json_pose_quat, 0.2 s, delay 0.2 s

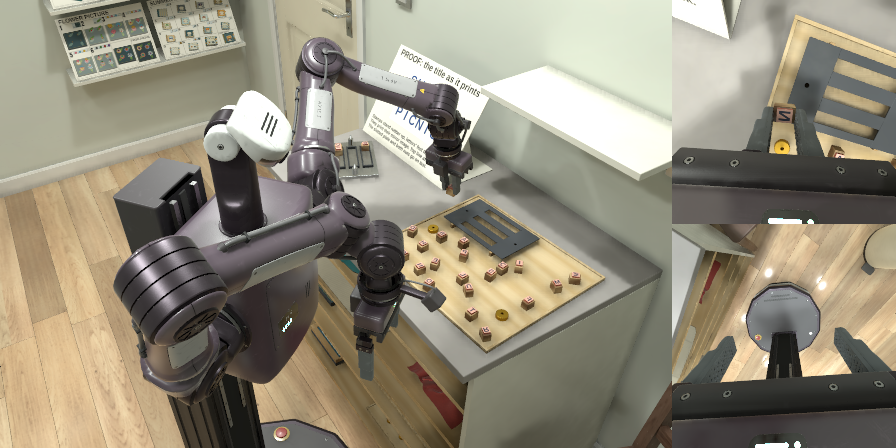R 305 -30 229, 0 0 -100, 0 -100 0, 110. L 258 638 101, 8 20 -98, 94 -34 1, 23. Base. Camera 531 -653 1004, -34 71 -62, 92 40 -4
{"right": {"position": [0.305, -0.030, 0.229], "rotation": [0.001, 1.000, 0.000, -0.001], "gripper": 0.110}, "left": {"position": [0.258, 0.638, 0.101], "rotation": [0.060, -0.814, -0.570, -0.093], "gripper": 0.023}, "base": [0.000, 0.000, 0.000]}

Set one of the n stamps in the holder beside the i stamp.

{"right": {"position": [0.306, -0.030, 0.229], "rotation": [0.000, 1.000, 0.000, -0.001]}, "left": {"position": [0.141, 0.687, 0.100], "rotation": [0.072, -0.738, -0.666, -0.084], "gripper": 0.015}}
